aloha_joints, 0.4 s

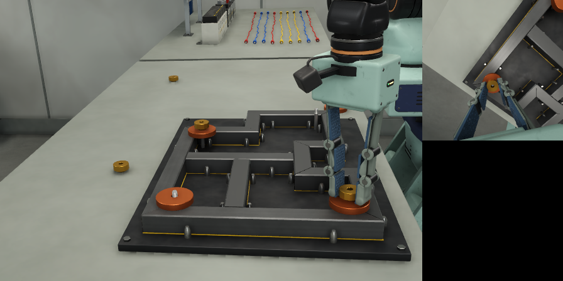R joints -100 49 -49 87 41 63 168, 224 523 925, -1 1 -100, 80 -60 -2, 28. Torso joints 349. Base. Camera 328 1170 1251, 13 -92 -37, -99 -12 -5
[-1.753, 0.860, -0.862, 1.515, 0.722, 1.101, 2.938, 0.20, 0.349, 0.000, 0.000, 0.000]

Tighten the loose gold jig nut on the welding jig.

[-1.757, 0.863, -0.867, 1.515, 0.727, 1.102, 2.977, 0.00, 0.349, 0.000, 0.000, 0.000]
